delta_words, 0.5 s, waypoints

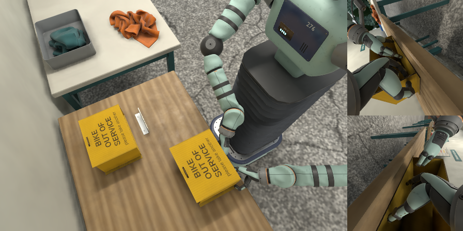R 122 913 269, -66 73 -17, 24 -1 -97, 59, tips 13 -11 103, 13 86 105, 5 37 63. L 187 899 144, -69 49 -53, 60 -2 -80, 6, tips 15 -23 91, 17 -46 91, 5 -38 53. Base. Camera 924, -4 89 45, 100 5 0

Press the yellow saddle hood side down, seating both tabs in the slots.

R left 3 down 7 away 1 tipaway 0 close 15t510509503i504489502m500500500 L left 1 down 1 near 2 tipaway 0 open 9t499503499i497487500m500501509 B500500500
